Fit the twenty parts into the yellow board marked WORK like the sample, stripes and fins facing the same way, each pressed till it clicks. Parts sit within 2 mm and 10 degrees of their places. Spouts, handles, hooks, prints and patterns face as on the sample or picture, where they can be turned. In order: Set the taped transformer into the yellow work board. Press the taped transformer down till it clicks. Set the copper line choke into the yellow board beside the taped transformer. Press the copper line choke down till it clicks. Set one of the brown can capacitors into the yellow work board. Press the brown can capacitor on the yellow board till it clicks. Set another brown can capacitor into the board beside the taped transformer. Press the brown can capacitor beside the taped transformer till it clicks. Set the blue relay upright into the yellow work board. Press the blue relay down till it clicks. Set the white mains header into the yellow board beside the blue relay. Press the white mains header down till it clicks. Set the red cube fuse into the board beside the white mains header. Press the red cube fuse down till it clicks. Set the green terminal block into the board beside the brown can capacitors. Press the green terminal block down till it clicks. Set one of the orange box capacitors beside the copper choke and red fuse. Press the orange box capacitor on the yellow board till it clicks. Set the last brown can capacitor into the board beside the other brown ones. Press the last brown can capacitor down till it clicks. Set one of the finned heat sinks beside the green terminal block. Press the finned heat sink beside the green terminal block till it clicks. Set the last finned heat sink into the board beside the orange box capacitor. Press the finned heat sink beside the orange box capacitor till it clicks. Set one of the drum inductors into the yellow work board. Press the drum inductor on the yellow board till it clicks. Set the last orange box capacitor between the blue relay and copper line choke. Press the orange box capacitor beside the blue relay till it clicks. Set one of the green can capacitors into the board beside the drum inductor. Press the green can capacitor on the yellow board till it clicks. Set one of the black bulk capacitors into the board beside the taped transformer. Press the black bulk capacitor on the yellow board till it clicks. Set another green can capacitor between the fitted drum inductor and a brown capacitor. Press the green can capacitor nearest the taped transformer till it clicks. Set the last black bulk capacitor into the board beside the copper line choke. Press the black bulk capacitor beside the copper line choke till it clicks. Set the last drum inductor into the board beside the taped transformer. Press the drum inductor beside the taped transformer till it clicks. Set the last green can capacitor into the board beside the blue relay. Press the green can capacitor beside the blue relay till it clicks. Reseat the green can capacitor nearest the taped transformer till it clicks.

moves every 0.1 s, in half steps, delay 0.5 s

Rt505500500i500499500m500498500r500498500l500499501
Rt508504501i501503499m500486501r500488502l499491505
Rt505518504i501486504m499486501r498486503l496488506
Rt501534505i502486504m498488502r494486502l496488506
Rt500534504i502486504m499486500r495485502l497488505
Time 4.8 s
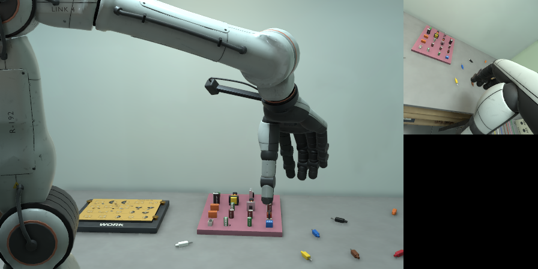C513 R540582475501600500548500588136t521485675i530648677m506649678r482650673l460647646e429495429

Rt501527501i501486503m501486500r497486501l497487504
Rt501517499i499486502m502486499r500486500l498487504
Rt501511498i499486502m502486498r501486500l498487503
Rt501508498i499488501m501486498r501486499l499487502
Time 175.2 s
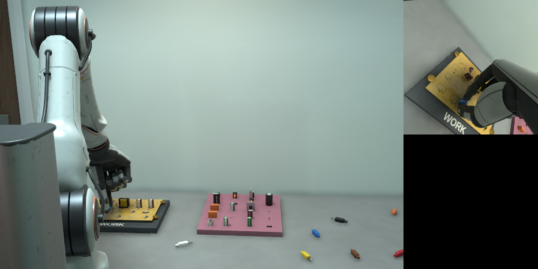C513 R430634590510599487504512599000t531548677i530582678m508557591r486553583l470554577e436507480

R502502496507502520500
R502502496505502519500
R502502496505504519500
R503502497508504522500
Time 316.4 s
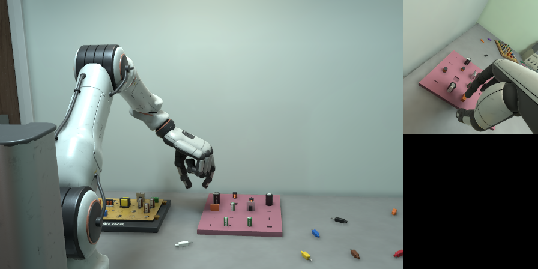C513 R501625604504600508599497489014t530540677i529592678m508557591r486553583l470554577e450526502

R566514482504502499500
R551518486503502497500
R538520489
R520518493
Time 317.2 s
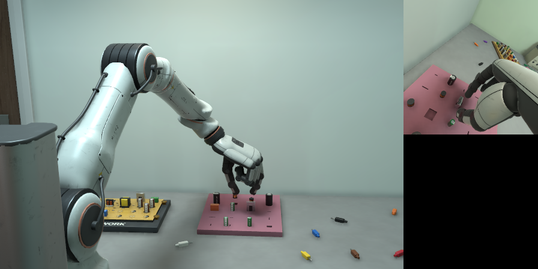C513 R534630597504599513599497487014t530540677i529592678m508557591r486553583l470554577e464526499

hold
hold
hold
R497498500
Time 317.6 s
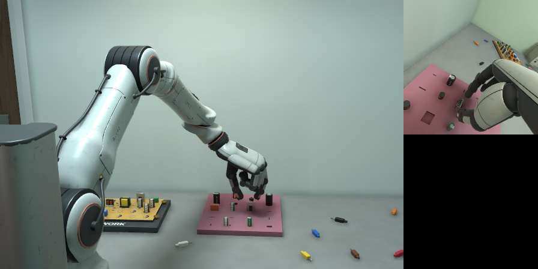C513 R535632596505599514599497487014t530540677i529592678m508557591r486553583l470554577e464527500

hold
hold
R499498498
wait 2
R505504503
R512512508
R509524505
R504528502
R499524498
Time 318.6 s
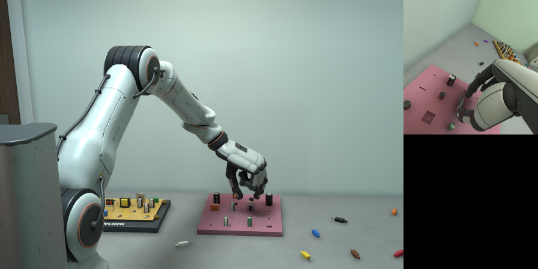C513 R535632597505599514599497487014t530540677i529592678m508557591r486553583l470554577e464527500

R499514498
hold
hold
R500498497
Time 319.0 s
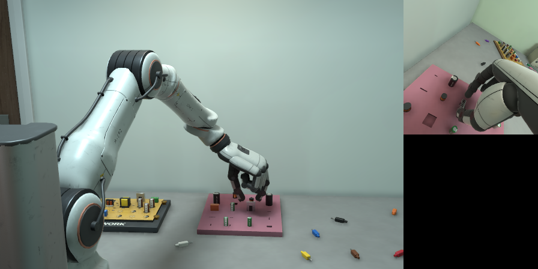C513 R537636598505599513599497487014t530540677i529592678m508557591r486553583l470554577e466531502

hold
hold
R499498498
Rt500506500i501497500
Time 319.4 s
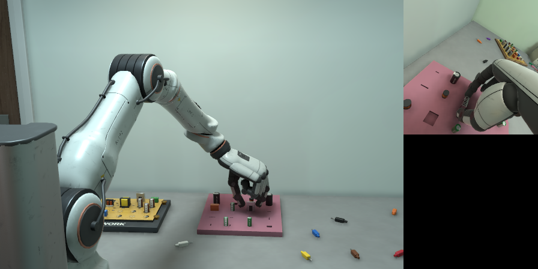C513 R537639598505599514599497487014t530540677i529592678m508557591r486553583l470554577e466531503

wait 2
Ri500497500
Rt500503499i501497500
Rt501503499
hold
Rt501504499
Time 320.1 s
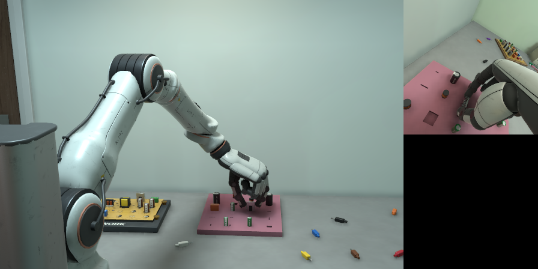C513 R537639598505599514599497487008t530544677i530590678m508557591r486553583l470554577e466531503

Rt501504499
Rt501505499
hold
hold
